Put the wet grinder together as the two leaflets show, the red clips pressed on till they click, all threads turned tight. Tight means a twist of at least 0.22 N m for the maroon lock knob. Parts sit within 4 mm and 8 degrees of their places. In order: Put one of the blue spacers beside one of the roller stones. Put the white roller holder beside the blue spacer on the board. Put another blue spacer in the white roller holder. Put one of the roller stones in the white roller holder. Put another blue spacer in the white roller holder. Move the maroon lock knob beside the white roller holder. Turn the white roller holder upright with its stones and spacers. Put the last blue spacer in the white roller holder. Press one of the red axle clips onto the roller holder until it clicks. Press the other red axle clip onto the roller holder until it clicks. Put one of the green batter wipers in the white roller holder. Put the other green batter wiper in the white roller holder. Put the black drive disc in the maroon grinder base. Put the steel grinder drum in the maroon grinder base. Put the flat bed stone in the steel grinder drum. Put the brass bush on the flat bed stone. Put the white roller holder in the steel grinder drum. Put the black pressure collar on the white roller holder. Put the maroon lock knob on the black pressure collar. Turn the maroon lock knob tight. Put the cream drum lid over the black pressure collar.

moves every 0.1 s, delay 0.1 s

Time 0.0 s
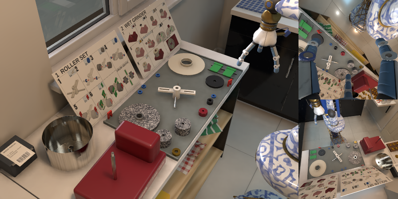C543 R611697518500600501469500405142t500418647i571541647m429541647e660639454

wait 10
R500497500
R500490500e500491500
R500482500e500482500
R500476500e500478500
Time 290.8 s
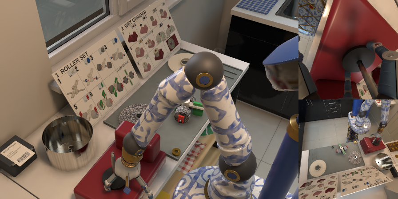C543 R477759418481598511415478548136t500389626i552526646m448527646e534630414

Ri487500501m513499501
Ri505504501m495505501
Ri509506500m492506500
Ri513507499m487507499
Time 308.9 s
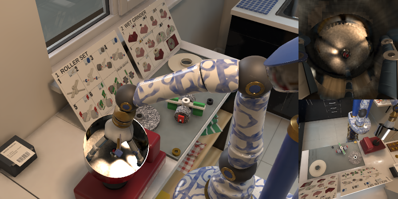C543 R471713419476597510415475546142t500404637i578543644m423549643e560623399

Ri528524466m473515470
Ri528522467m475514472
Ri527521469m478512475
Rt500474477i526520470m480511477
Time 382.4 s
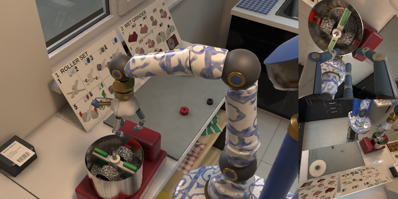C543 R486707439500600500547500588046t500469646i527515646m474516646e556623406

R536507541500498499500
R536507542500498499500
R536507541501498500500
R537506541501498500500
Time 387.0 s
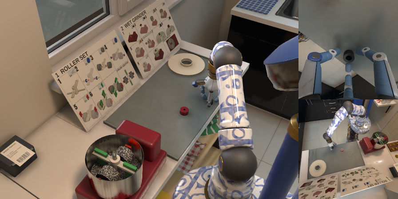C543 R574771541500600500531500595046t500469646i527515646m474516646e566665473

R500500500
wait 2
Rt500504500i496497500m504497500
Rt500510500i491495500m509495500
Rt500511500i490494500m509494500
Rt500511500i490494500m510494500
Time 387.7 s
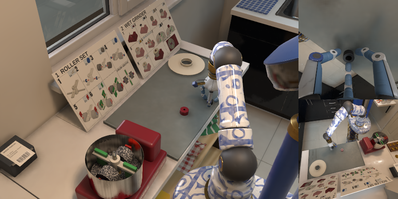C543 R575771541500600500532500595034t500475646i522512647m479513646e566665473

Rt500502499i496498498m504498498
Rt500510495i486492492m514492492
Rt500520489i474485482m526485482
Rt500526485i468482476m532482476
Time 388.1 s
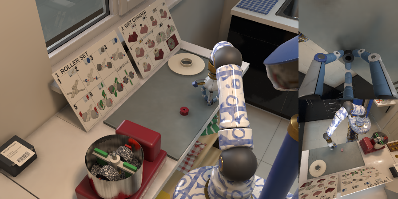C543 R575771541500600500532500595024t500480646i517509646m482510646e566665473

Ri469484477m531482477
Rt500524486
hold
hold
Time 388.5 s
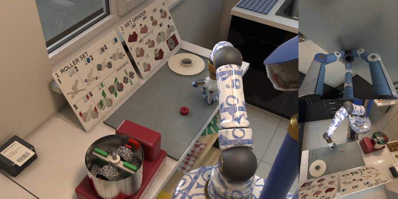C543 R575771541500600500532500595021t500482645i516508645m483510645e566665473

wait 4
R500496500
R500488500i469485478m530481477
R497478497500499500500
R492471491500497500500
R486465484500494500500
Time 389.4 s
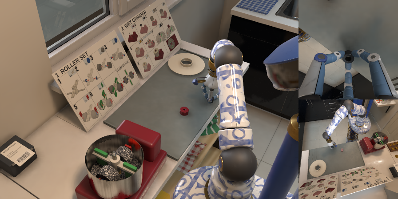C543 R574766540500600500531500595021t500482645i516508645m483510645e565662471

R480461477499492500500
R475460473499490500500
R474459471499490500500
R473459470499490500500
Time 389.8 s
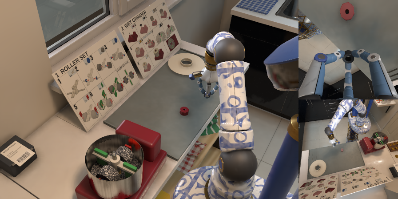C543 R566750531500600500520500598021t500482645i516508645m483510645e562649461

R473459470499489500500i469486478
R473460471499489500500
R473461471499489500500
R471463468499489500500
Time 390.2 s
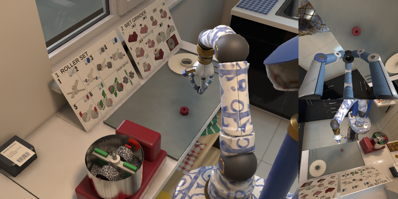C543 R554731517500600501503499600021t500482645i516509645m483510645e559634442

R469466466499489500500
R468470465499488500500
R466474463499487500500
R465479460499486500500
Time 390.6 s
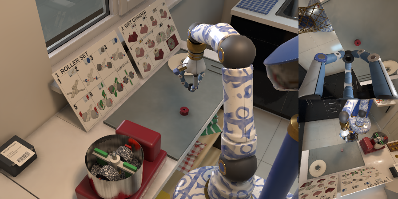C543 R541717502500600501486499599021t500482645i516509645m483510645e558627426

R464484459499486500500
R463487459499486501500
R462488459499485501500
R462489458499485500500
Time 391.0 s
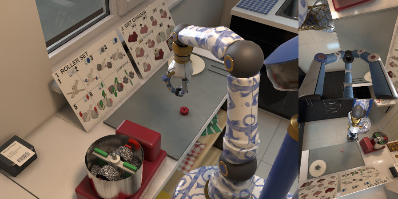C543 R528711487500600501468499595021t500482645i516509645m483510645e559624417

R462490458499485500500
R463491458499485500500
R463493458499486501500
R463495458499486501500
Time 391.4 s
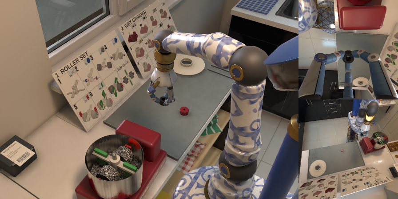C543 R510707467500600501446500584021t500482645i516509645m483510645e560623407

R463497458499485500500
R463498458499485500500
R462500458499486501500
R463502459499486501500
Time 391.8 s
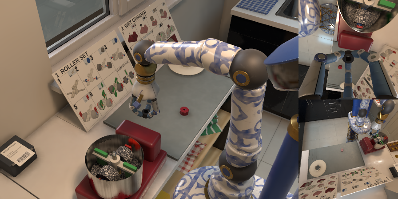C543 R496706451501600501431500572021t500482645i516509645m483510645e559623406

R463503459499485501500
R464503460499486501500
R467504463499487500500
R475506472499490500500i469487478m531481476
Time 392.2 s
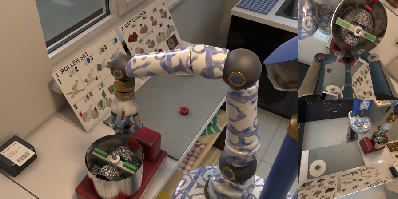C543 R478707431500600500416500554021t500482645i516509645m483510645e551624408

R486510484500494501500
R495510493
R499507498
hold
